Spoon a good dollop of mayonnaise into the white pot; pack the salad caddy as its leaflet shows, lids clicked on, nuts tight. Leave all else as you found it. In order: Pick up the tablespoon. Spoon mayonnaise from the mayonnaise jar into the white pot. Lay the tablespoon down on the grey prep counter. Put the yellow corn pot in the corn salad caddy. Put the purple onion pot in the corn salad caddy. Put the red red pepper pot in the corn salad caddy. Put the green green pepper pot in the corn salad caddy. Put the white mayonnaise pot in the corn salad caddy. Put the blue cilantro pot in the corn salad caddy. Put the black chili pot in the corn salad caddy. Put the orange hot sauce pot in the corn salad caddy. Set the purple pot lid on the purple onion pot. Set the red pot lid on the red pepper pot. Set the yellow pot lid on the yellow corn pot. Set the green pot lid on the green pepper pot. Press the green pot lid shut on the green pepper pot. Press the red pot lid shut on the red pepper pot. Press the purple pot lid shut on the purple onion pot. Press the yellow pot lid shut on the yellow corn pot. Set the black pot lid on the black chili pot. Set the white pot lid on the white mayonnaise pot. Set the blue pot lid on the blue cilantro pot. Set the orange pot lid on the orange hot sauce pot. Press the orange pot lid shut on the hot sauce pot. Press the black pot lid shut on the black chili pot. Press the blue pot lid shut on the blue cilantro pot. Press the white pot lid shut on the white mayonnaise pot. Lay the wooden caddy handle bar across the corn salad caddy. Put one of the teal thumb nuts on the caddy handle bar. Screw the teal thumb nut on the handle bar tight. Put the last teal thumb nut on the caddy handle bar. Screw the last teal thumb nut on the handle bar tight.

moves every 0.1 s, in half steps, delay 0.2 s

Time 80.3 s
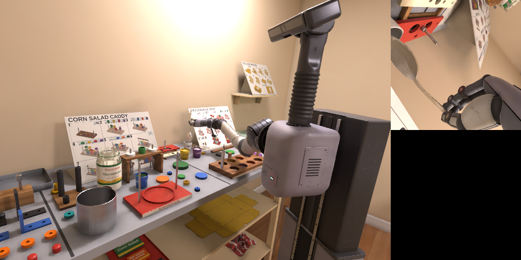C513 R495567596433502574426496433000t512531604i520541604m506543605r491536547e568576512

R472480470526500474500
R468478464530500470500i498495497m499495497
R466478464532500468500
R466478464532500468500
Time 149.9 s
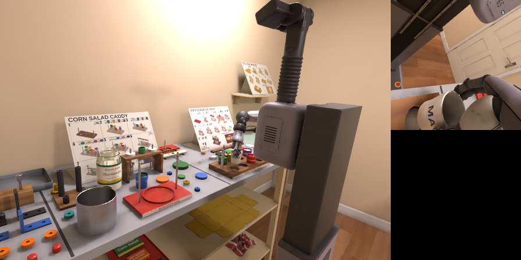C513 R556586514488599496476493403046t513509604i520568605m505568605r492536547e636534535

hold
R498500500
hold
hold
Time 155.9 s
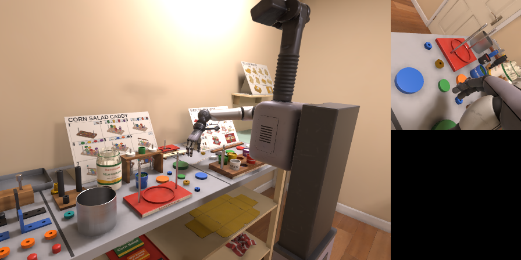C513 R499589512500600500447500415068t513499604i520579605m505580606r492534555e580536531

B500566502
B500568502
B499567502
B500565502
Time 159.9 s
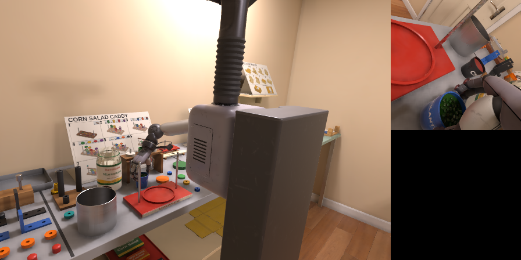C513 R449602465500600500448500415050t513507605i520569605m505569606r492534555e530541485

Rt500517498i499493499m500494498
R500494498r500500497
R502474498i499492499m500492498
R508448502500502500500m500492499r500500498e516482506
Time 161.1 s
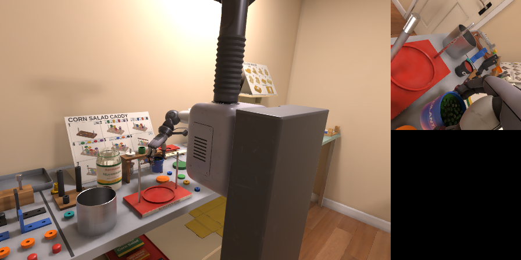C513 R468584475500600500434500425047t513509604i520569605m505569605r492534549e557532486

R620452558500530498500
R620450558498530498500
R620450560500530498500
R620450560500530500500
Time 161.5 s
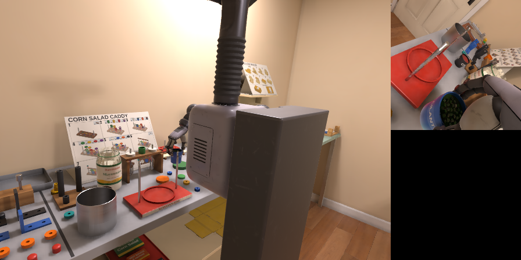C513 R488576485499600500422500437047t513509605i520568605m505569605r492536548e577530479

R620452560500530500500
R620452560500530500500
R620452560500530498500
R620452560500530498500
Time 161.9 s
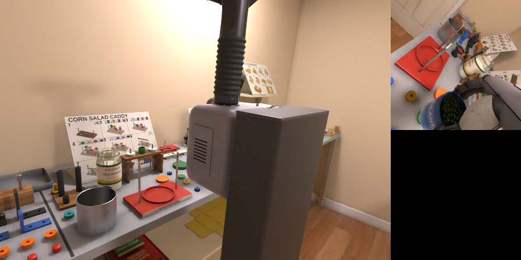C513 R510568496499600500412499453047t513509605i520568605m505569605r492536548e591529469

R618450560500530498500
R618452560500530500500
R620452560500530500500
R620452560500530500500e520498476
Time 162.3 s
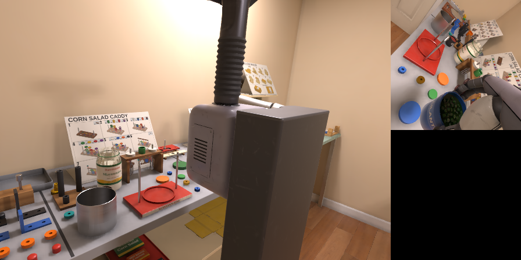C513 R529560506500600500405499469047t513509605i520568605m505569605r492536548e598530461

R620452560500532498500e514494484
R618452560500532498500
R620462560500532498500
R618480558500530500500
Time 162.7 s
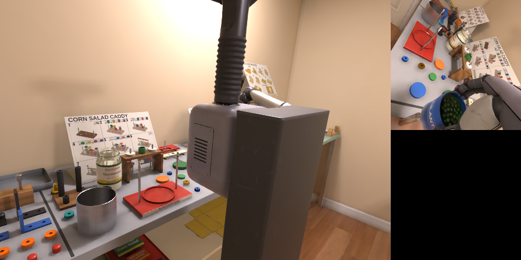C513 R547553515499600500401499483047t513509605i520568605m505569605r492536548e601530458

R602524550500526500500
R578568540500520498500
R548608524500512498500
R524628512500506498500
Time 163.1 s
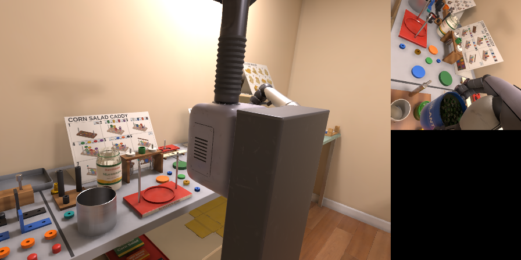C513 R565552524499600499400499499047t513509605i520568605m505569605r492536548e601530457

R508636502
R502632498
R498612496
R498586498
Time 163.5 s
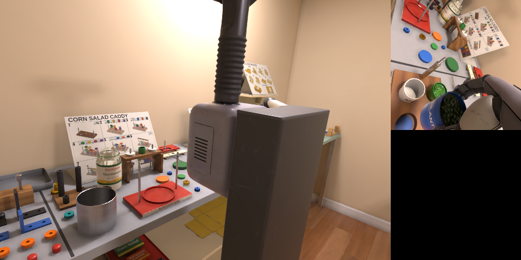C513 R570575526499600499400500503047t513509605i520568605m505569605r492536548e602531456

R498552498
R498526498
hold
hold
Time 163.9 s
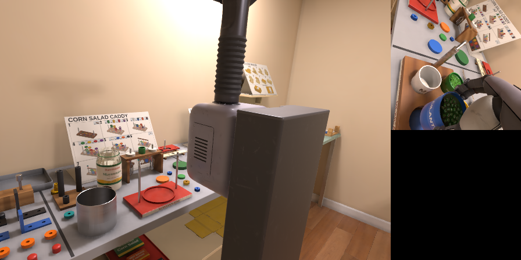C513 R570586526500600499400500503047t513509605i520568605m505569605r492536548e602532456

hold
hold
hold
hold
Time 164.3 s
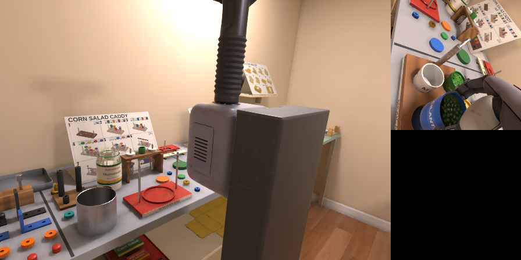C513 R570587526500600499400500503047t513509605i520568605m505569605r492536548e602532456

R496496500
hold
hold
hold
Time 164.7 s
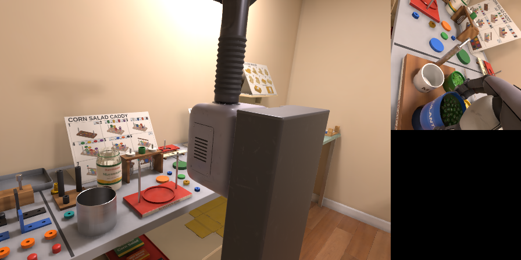C513 R570587526500600499400500503047t513509605i520568605m505569605r492536548e602532456

hold
R496514498
R496530498502500498500
R496546498
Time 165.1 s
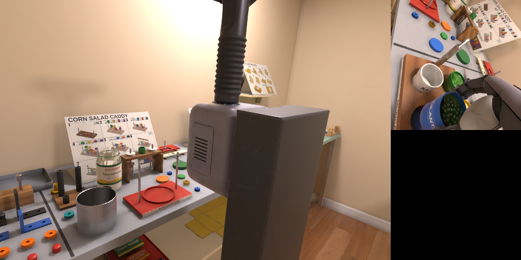C513 R569587526500600499400500503047t513509605i520568605m505569605r492536548e602532456

R496550498
R498548498
R498540498
R500526498500500498500
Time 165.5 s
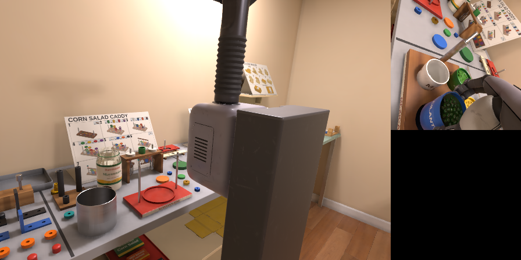C513 R569594526500600500400500503047t513509605i520568605m505569605r492536548e601533457

R498512500
hold
hold
hold
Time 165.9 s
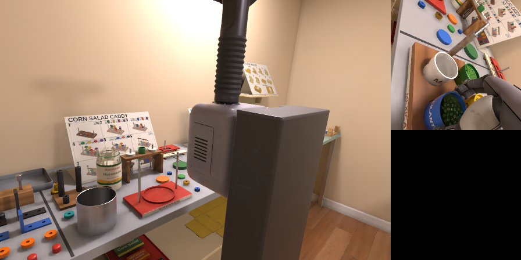C513 R569598526501600500400501503047t513509605i520568605m505569605r492536548e600533458

Rt501508500i500496500m500497500
Rt500499500i500499500m500499500
Rt500499500i500502500m500501500
Rt500498500i500503500m500503500
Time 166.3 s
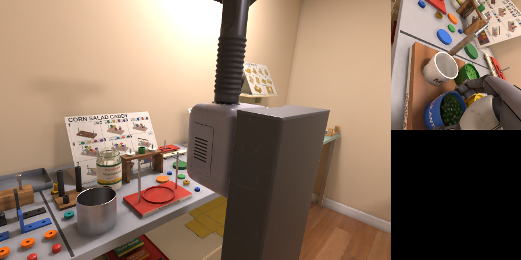C513 R569598526501600500400501503048t513508605i520569605m505569605r492536548e600533458

Rt500497500i500504500m500504500
Rt500493500i500508500m500508500r500499502
R498498498t500493500i500508500m500508500r500499504
Rr500498505
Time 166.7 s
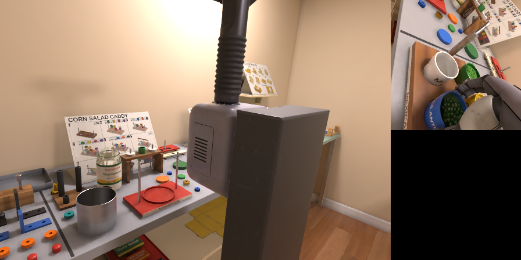C513 R569598526501600500400501503055t513505605i520572605m505573605r492536548e600533458

Rr500499505
Rr500500504
R498484498
R498460498
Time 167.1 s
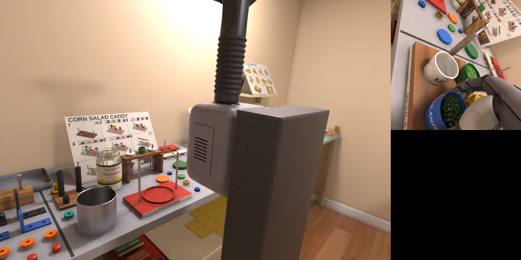C513 R569598526501600500400501503068t513499605i520579605m505580605r492534554e600533458

R498426498r500500501
R498392500
R496370498
R496356498
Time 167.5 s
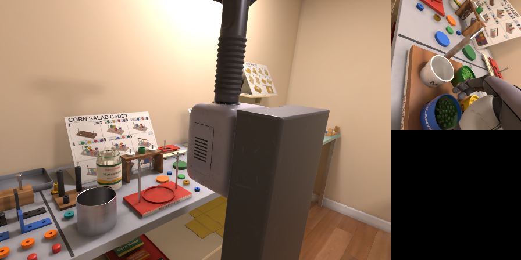C513 R569591526501600500400501503068t513499605i520579605m505580605r492534555e602532456

R482360492
R458368482500498500500
R428398468
R398438456500496500500
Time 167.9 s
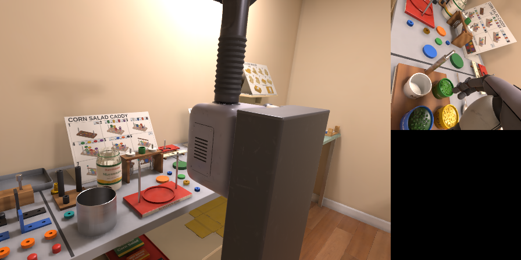C513 R567567525501600500400501503068t513499605i520579605m505580605r492534556e602531455

R378476448500494500500
R368502444
R364518442498494502500
R364524442498494502500
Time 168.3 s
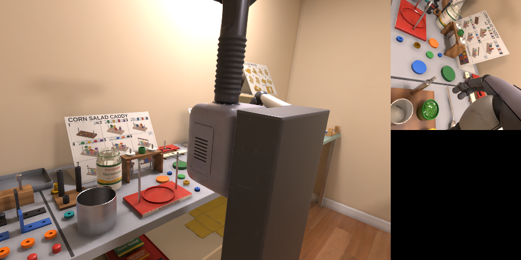C513 R552559519501600501400501501068t513499605i520579605m505580605r492534556e602531455

R364526440500492502500
R364524440500492502500
R366524438500492502500
R366526436
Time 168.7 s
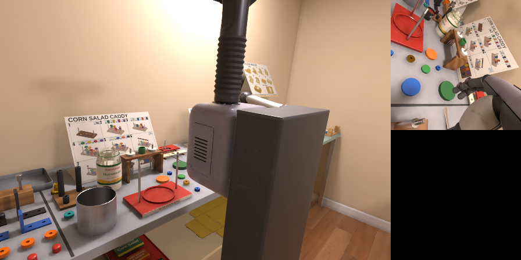C513 R528564509501600500400501497068t513499605i520579605m505580605r492534556e600530459

R368526434500494500500
R370526430500494500500
R372524426500492502500
R374526422500492502500e432500558
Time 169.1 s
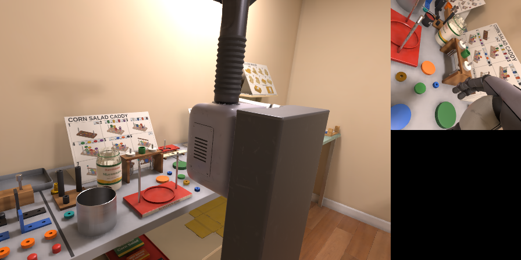C513 R509568500501600500400501494068t513499605i520579605m505580605r492534556e593529467

R376526420
R378526416500494500500
R380524414500494500500
R384524410500492502500
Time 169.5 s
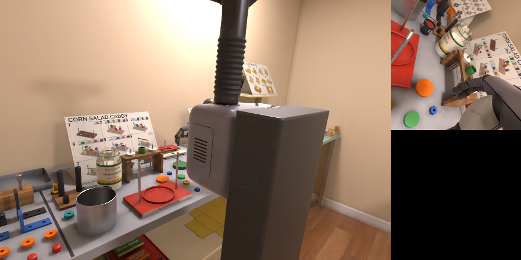C513 R489572489501600500400501490068t513499605i520579605m505580605r492534556e581528476

R386526408500492502500
R388526404
R390526402500494502500
R392524398500494502500
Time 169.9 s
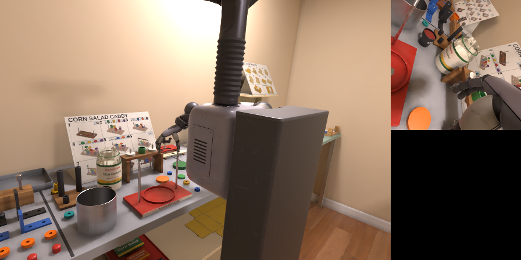C513 R470576475501600500401501486068t513499605i520579605m505580605r492534556e564527484

R396526396500494500500
R398526394500494500500
R398526394500494500500
R398526394500492502500
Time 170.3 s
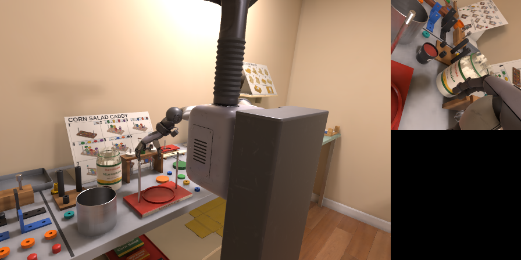C513 R452580459501600500401501483068t513499605i520579605m505580605r492534556e542525487

R398524394
R400524396500494502500
R410522404500494502500
R426518422
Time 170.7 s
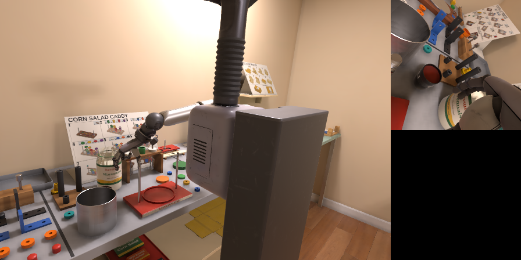C513 R436585443501600500402501479068t513499605i520579605m505580605r492534556e519525483

R450512446500496502500
R472506470
R490502486
hold
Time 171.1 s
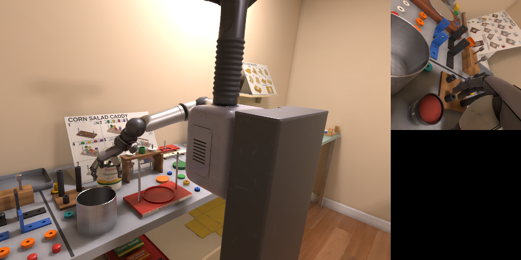C513 R424588431500600500403500477068t513499605i520579605m505580605r492534556e507527477

hold
hold
R500498498
R502498498
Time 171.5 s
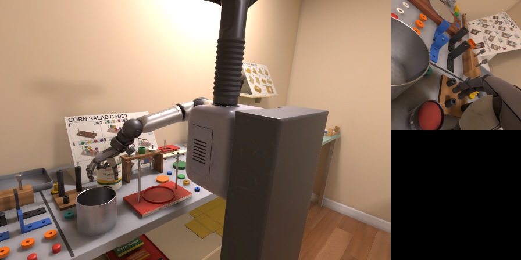C513 R424588430500600500403500476068t513499605i520579605m505580605r492534556e507527477

hold
hold
hold
R500518498
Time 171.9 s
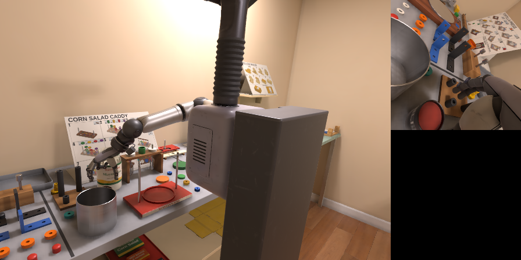C513 R424588430500600500403500476068t513499605i520579605m505580605r492534556e507527477

R500538498
R500554498
R500558498
R500554498
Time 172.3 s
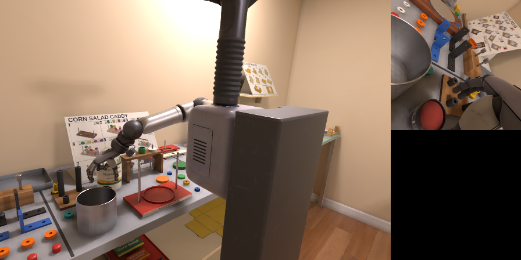C513 R424591430500600500403500476068t513499605i520579605m505580605r492534556e506529477

R502550498
R502532498
R500518498
hold
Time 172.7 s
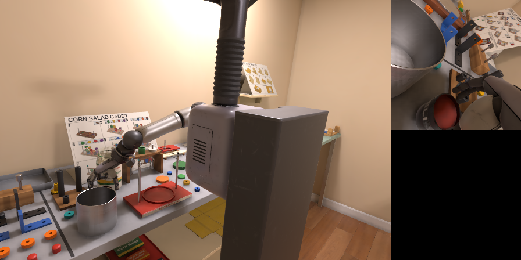C513 R424600430500600500403500476068t513499605i520579605m505580605r492534556e505533476

hold
hold
Rt500503500i500495500m500496500
Rt500504500i500494500m500495500
